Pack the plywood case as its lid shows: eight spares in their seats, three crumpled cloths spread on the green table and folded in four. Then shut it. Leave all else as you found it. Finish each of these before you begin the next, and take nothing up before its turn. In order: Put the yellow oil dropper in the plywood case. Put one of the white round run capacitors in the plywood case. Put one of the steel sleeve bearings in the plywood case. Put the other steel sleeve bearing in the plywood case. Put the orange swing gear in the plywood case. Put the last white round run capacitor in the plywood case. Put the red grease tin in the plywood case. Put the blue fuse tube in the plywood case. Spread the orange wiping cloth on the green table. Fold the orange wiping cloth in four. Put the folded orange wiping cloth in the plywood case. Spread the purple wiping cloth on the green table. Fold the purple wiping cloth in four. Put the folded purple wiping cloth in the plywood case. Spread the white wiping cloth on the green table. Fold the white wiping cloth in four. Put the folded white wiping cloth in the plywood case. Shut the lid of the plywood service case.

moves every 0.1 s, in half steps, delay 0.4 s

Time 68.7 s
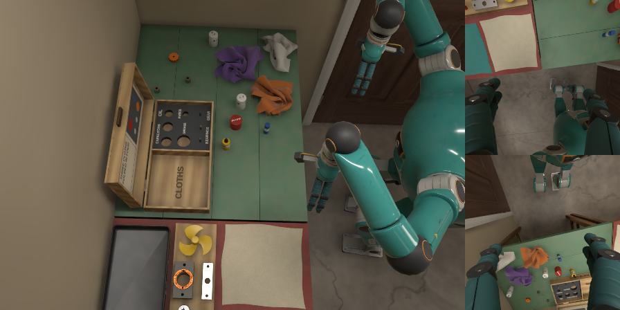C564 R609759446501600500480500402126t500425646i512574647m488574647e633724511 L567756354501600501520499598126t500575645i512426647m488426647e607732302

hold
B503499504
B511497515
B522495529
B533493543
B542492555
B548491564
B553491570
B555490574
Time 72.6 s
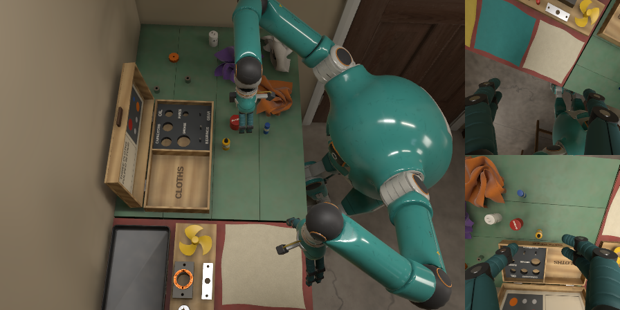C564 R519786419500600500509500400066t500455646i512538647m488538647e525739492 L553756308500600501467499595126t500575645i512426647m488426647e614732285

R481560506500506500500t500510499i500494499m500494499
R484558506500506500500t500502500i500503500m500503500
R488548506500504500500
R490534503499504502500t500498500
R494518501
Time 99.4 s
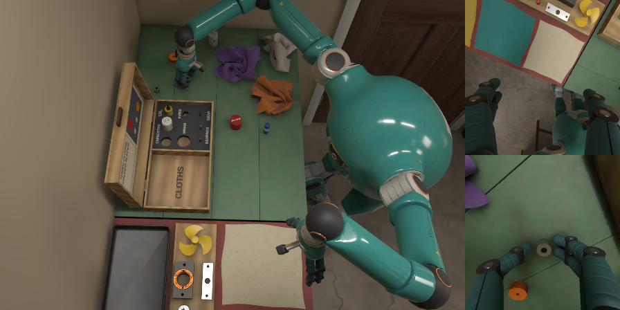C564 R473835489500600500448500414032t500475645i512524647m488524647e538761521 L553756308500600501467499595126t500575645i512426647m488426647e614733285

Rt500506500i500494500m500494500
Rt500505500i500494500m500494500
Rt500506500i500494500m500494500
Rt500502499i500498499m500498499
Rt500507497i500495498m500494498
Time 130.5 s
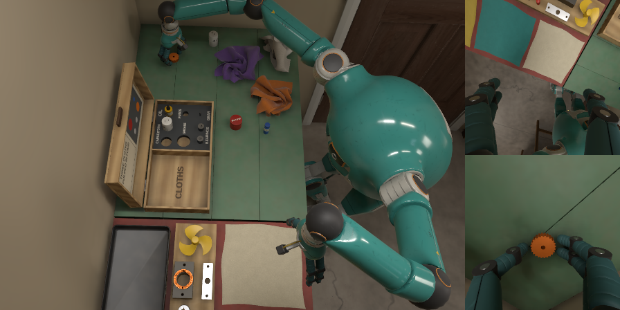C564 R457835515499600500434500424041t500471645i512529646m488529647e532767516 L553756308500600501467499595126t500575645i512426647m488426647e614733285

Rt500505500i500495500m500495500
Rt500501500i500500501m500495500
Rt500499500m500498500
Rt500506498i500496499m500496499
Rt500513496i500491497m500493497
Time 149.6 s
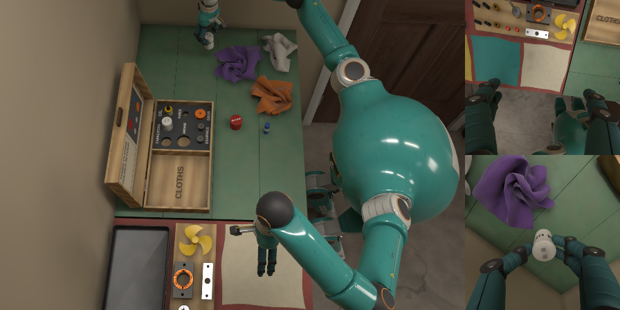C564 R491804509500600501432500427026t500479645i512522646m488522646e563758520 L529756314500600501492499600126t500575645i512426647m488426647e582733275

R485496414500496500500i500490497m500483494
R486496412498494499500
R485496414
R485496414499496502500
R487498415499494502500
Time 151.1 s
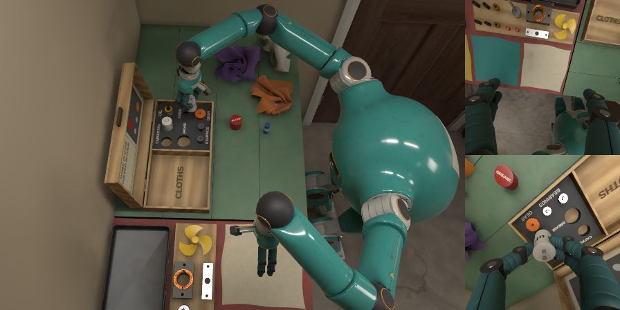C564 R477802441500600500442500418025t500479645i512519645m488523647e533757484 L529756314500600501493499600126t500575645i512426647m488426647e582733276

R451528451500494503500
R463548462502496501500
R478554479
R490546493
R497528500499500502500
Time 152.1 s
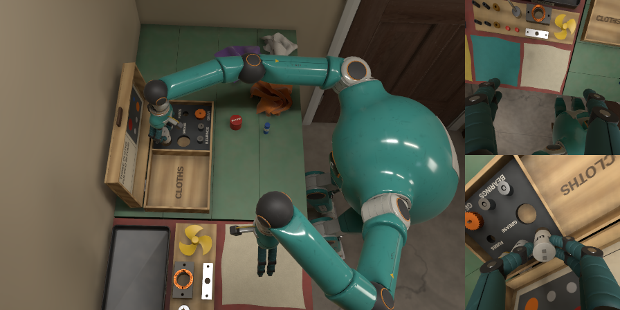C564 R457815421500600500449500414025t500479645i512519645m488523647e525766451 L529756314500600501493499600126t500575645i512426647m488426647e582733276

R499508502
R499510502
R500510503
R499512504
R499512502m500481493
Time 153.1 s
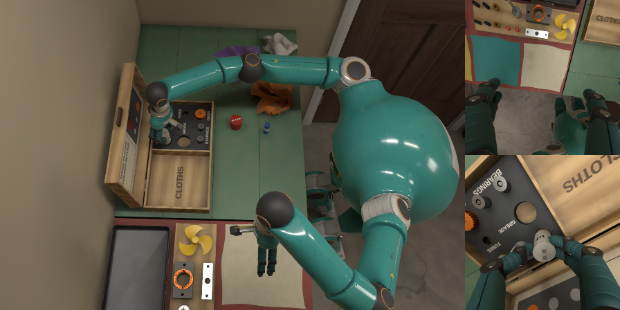C564 R457819421500600500449500414025t500479645i512519645m488523647e525768452 L529756314500600501492499600126t500575645i512426647m488426647e582733276

R500510500
R500510500
R500512500
R500512500
R500512500
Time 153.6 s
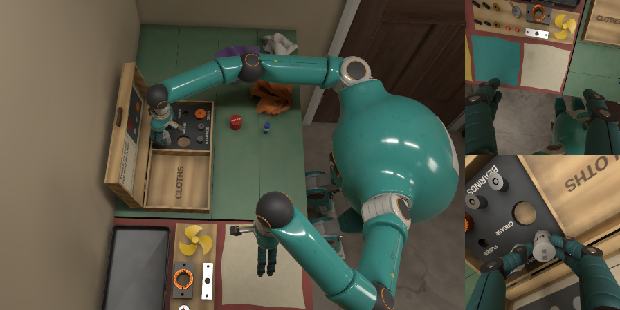C564 R457822421500600500448500414025t500479645i512519645m488523647e525768453 L529756314500600501492499600126t500575645i512426647m488426647e582733275

R500512500
R500500500
R499498502
hold
R500500500
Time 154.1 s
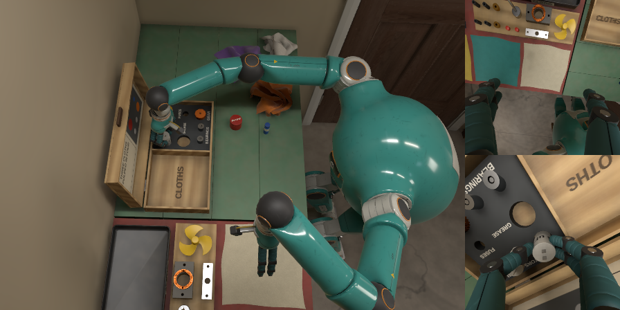C564 R457824421500600499449499414025t500479645i512518645m488523646e525769454 L529756314500600501492499600126t500575645i512426647m488426647e582733275

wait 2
Rt500514495i500495499m500486495
Rt500505499i500498500m500495499
Rt500499500i500501500m500501500
Rt500498500i500502500m500502500
Rt500497500i500503500m500503500
Rt500496500i500504500m500504500
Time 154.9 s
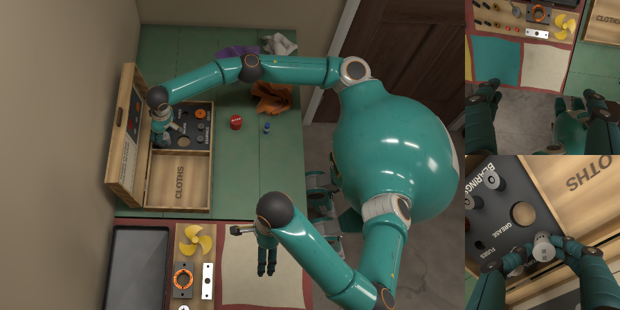C564 R457824421500600500448500414025t500479645i512519646m488524646e525769453 L529756314500600501492499600126t500575645i512426647m488426647e582733275

Rt500495500i500506500
Rm500501500
Ri500504501m500499500
hold
hold
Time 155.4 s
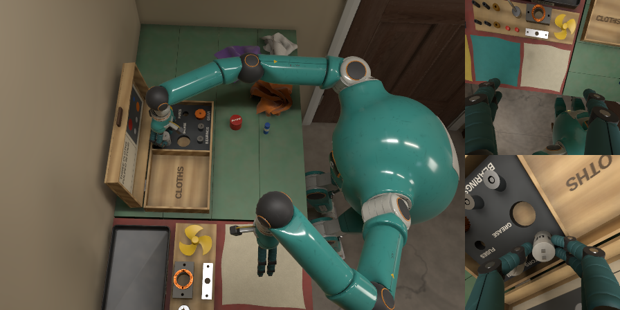C564 R457824421500600500448500414034t500474646i512523646m488528647e525769453 L529756314500600501492499600126t500575645i512426647m488426647e582733275

hold
R500482500
R500466500
R500456500
R500460500
R500476500
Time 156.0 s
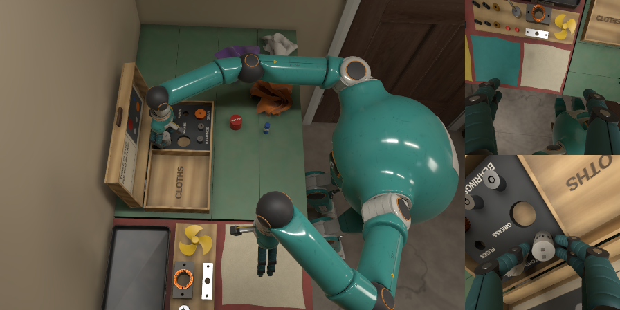C564 R457823421500600500448500414039t500471646i512528647m488527647e525769453 L529756314500600501492499600126t500575645i512426647m488426647e582733275

R500492500
hold
hold
R516484502500494500500t500499500i500501500m500501500
R531470505500486500500t500498500i500502500m500502500
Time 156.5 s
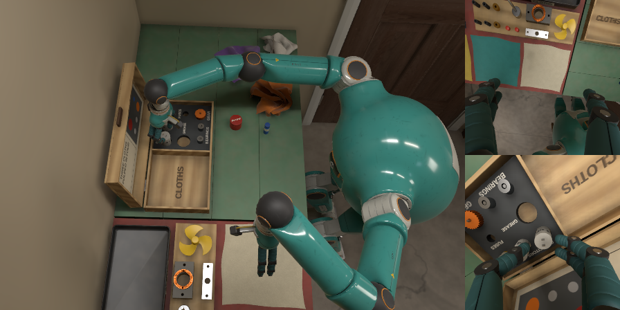C564 R457815421500600500449500414039t500471646i512528647m488527647e525765452 L529756314500600501492499600126t500575645i512426647m488426647e582733275

R545466512502478501500
R553476515501472498500t500498500i500502500m500502500
R553486518500468497500e517482570
R552496517498466499500t500498500i500502500m500502500e517486566
R552498517500464500500e518496561
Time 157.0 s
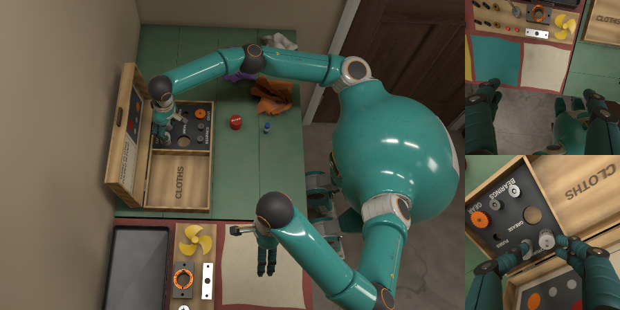C564 R463810423499600500457500410042t500470646i512529647m488529647e526762462 L529756314500600501492499600126t500575645i512426647m488426647e582733275

R552500520501464498500i500502500m500502500e519504557
R552498520500466497500t500499500e521500554
R553498518500466497500t500498500i500502500m500502500e521496549
R553500518500466497500i500501500
R552498520500466500500t500498500i500502500m500502500
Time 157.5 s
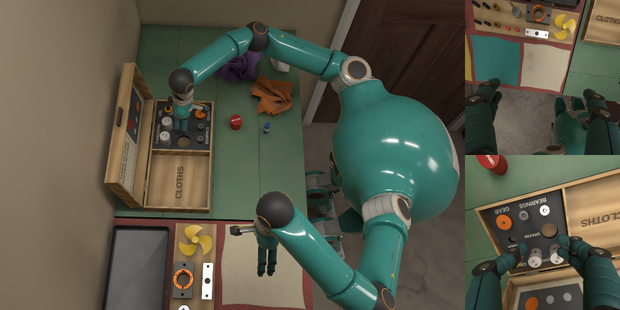C564 R477808428499600501487501401046t500468646i512531647m488531647e530760479 L529756314500600501492499600126t500575645i512426647m488426647e582732275

R554500521501464498500i500501500
R552498520500464497500i500502500m500502500
R553500518500466497500t500499500
R552500520500466500500t500498500i500502500m500502500
R552498520500466500500
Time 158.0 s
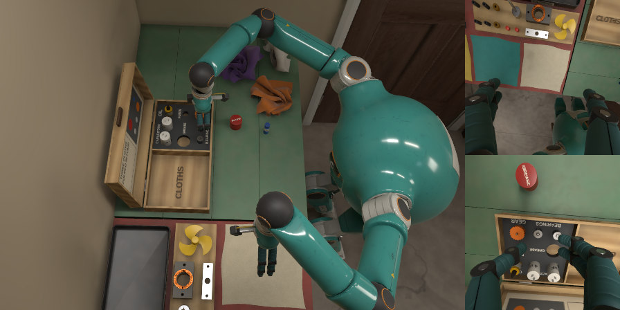C564 R492808433499600501519501402050t500466646i512533647m488533647e536759492 L529756314500600501492499600126t500575645i512426647m488426647e582732275

R552498520501466498500t500498500i500502500m500502500e527494534
R553500518500466497500e529492532
R551502518500464497500t500498500
R545506517501464498500t500499500i500501500
R537514514500466500500
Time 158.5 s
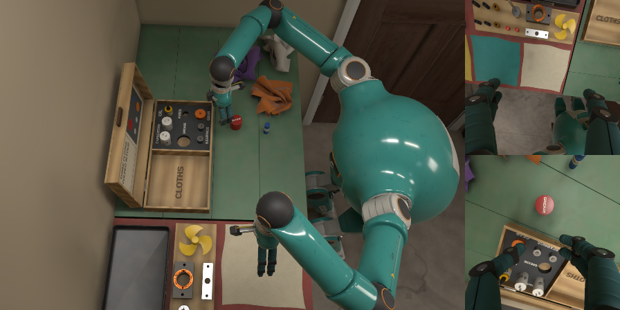C564 R506808438499600501550501413054t500464646i512535647m488535647e543759502 L529756314500600501492499600126t500575645i512426647m488426647e582733275

R526526508500466500500
R517536507501466498500
R509536504501472498500
R503528502500480500500
R502514501
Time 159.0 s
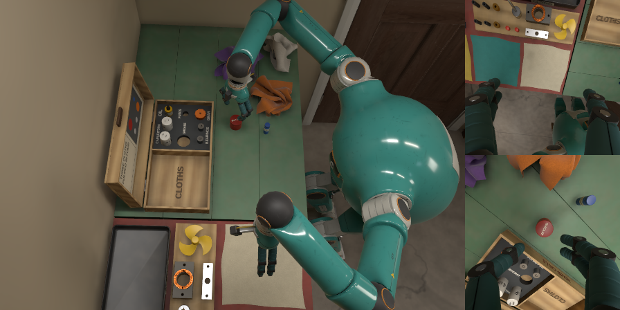C564 R517811442499600500575501434056t500463646i512536647m488536647e549759509 L529756314500600501493499600126t500575645i512426647m488426647e582733275

hold
R500500500
hold
R500502500t500501500i500499500
R500510500
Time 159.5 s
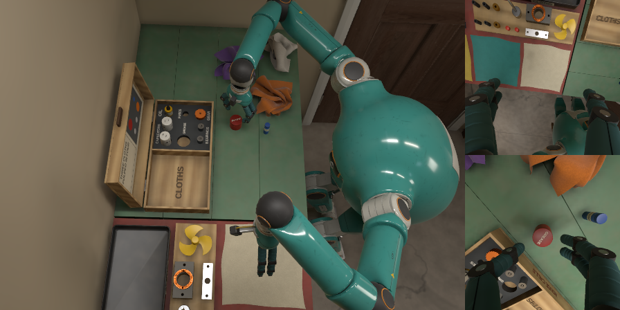C564 R519817443500600500584500446056t500463646i512536647m488536647e550762510 L529756314500600501492499600126t500575645i512426647m488426647e582733275

R499520502
R499530502t500505499i500496499m500496499
R500536503t500501500i500499500m500499500
R502538501t500506499i500495499m500495499
R500536500t500499500i500501500m500500501e500506503
R500530500i500501500
R500520500
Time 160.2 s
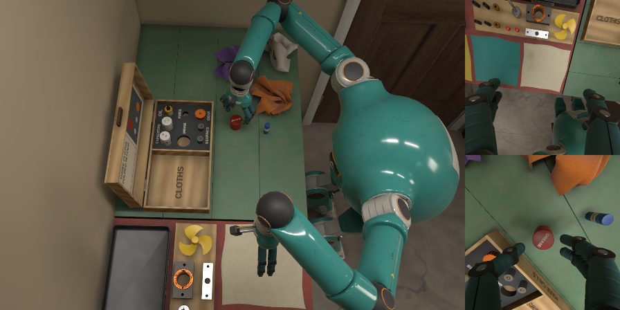C564 R518822443500600501584500446052t500465645i512534646m488534646e550764511 L529756314500600501492499600126t500575645i512426647m488426647e582733275

R500512500
hold
hold
hold
Rt500504500i500495500m500494499
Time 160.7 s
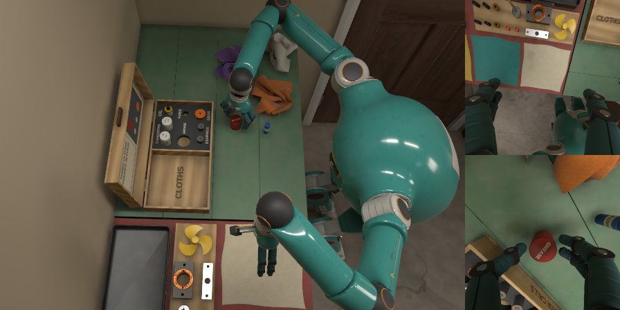C564 R519829443500600500584500446052t500465645i512534646m488534647e549766511 L529756314500600501492499600126t500575645i512426647m488426647e582733275

hold
Rt500504500
Rt500504500i500496500m500495500
Rt500504500i500496500
Rt500504500i500496500m500496500
Rt500499500i500496500m500501500
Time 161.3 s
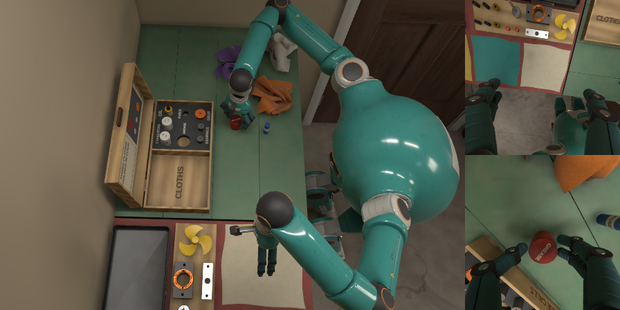C564 R518830443500600500584500446044t500469645i512530646m488529646e549766511 L529756314500600501493499600126t500575645i512426647m488426647e582733275

Ri500496500
Ri500496500
Rt500501500i500501500m500499500
Rt500509499i500496499m500493499
Rt500516496i500490497m500488497
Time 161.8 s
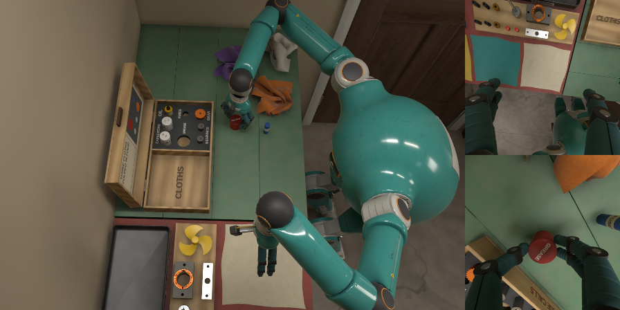C564 R518830443500600500584500446040t500470645i512525646m488528647e549766511 L529756314500600501492499600126t500575645i512426647m488426647e582733275

Rt500517495i500488496m500487496
Rt500512496i500490497m500490497
Rt500514496i500489497m500488497
hold
Rm500487497
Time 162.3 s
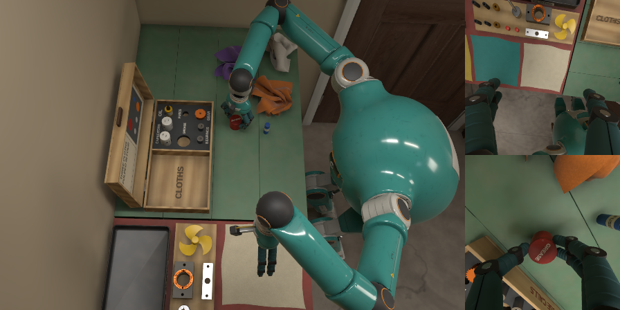C564 R518830443500600500584500446035t500472645i512523646m488527646e549766511 L529756314500600501492499600126t500575645i512426647m488426647e582733275

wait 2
R500480500t500515496i500489497
R498460499
R498440499t500516495i500488497
R495430497m500486497
R482430490t500517494i500487496m500485496
R468442483t500519494i500486496m500484496
R451462475
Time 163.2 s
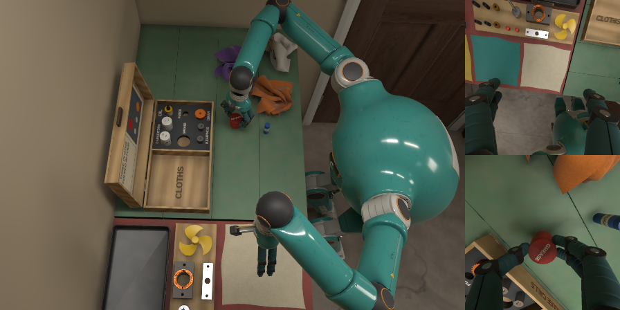C564 R518824443500600500584500446035t500472645i512523646m488526646e550763511 L529756314500600501492499600126t500575645i512426647m488426647e582733275

R437482471m500484495e464494457
R431492469
R431494469500500500500
R431496469
R431496469
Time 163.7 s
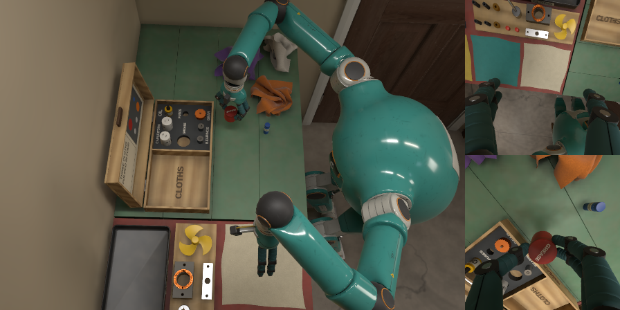C564 R510810439500600500584500446035t500473645i512522646m488526647e544760503 L529756314500600501492499600126t500575645i512426647m488426647e582733275

R431496469
R433494470
R433496470
R433500470e477496435
R442520474
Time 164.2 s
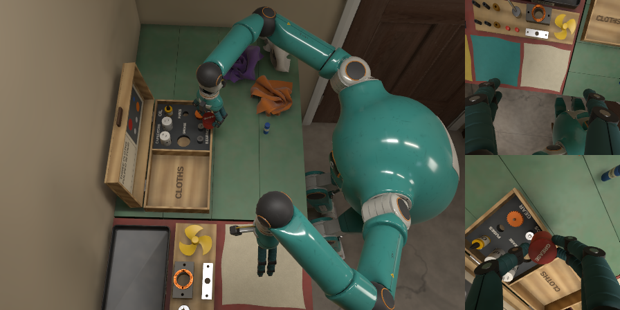C564 R491808430501600500584499446034t500473645i512522646m488526646e534761488 L529756314500600501492499600126t500575645i512426647m488426647e582733275

R458536480
R475544490
R491538496
R498524499
hold
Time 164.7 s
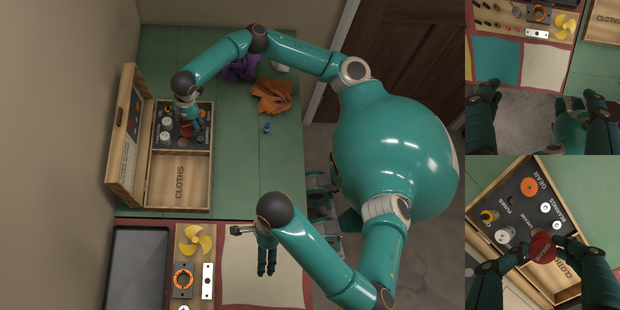C564 R475810423501600500584499446034t500473645i512522646m488526646e528763472 L529756314500600501492499600126t500575645i512426647m488426647e582733276

hold
hold
hold
R500504503
R499508504
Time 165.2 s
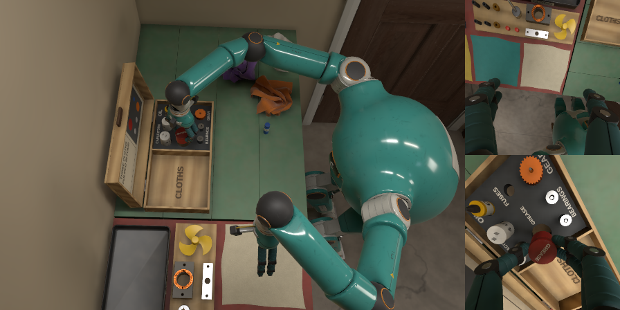C564 R472817422500600500584500446034t500473645i512522646m488526646e527766472 L529756314500600501493499600126t500575645i512426647m488426647e582733276

R499510504
R501510506
R502510504
R500510503
R499512502
R500512500
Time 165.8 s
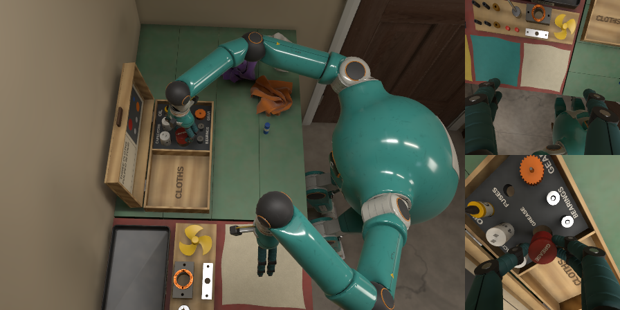C564 R472819423500600500584500446034t500473645i512522646m488526646e527767473 L529756314500600501492499600126t500575645i512426647m488426647e582733276

R500512500
R500510500
R500512500
R500512500
R500512500
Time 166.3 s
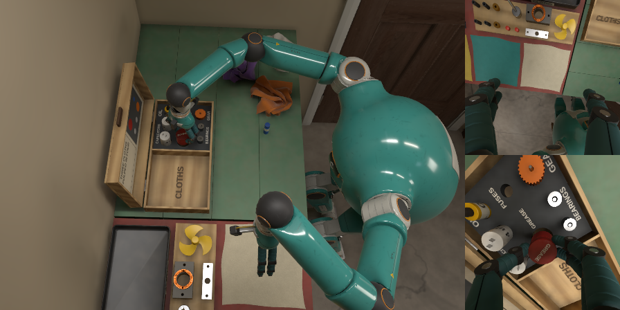C564 R472822423500600500584500446034t500473645i512522646m488526646e527769473 L529756314500600501492499600126t500575645i512426647m488426647e582733276

R500510500
R500510500
R500510500
R500512500
R500512500
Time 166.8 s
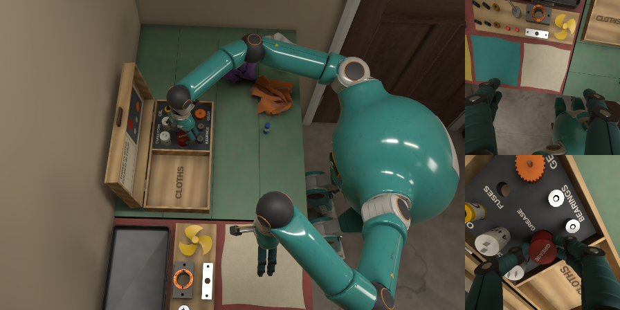C564 R472825423500600500584500446034t500473645i512522646m488526646e527770474 L529756314500600501492499600126t500575645i512426647m488426647e582733276

R500512500
R500512500
R500512500
R500500500
R500498500
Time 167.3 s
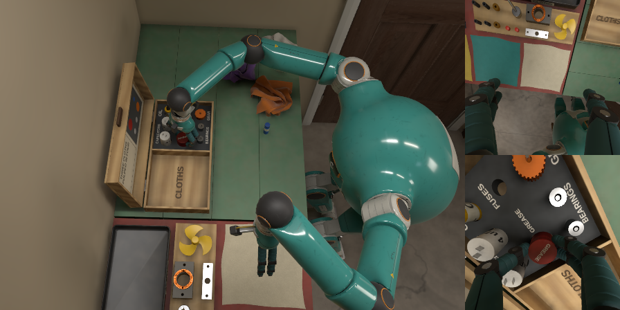C564 R472828423500600500584500446034t500473645i512522646m488526646e527772474 L529756314500600501492499600126t500575645i512426647m488426647e582733276

hold
hold
hold
hold
Rt500511497i500493498m500491498
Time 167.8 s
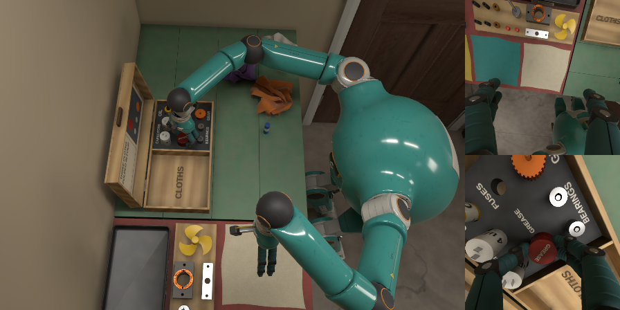C564 R472828423500600500584500446035t500472645i512522646m488526646e527772474 L529756314500600501492499600126t500575645i512426647m488426647e582733276

Rt500501500i500499500m500499500
Rt500499500i500501500m500501500
Rt500497500i500502500m500502500
Rt500497500i500503500m500503500
Rt500496500i500504500m500504500
Rt500498500
Ri500505500
Ri500505500
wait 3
R500478500
